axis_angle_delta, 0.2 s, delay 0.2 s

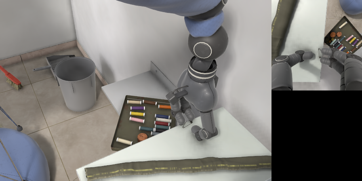R 514 -705 745, 1 2 -100, 21 98 2, 21, tips 0 -22 159, 15 21 160, -15 21 160. Camera 95 -1001 1318, 46 58 -67, 78 -63 0

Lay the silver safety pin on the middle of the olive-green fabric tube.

position: -0.1 -0.2 -0.4; rotation: -0.98 0.18 0.01 1.3; gripper: 2.6; thumb: 0.0 -0.5 0.3; index: 0.0 0.0 0.0; middle: 0.0 0.0 0.0
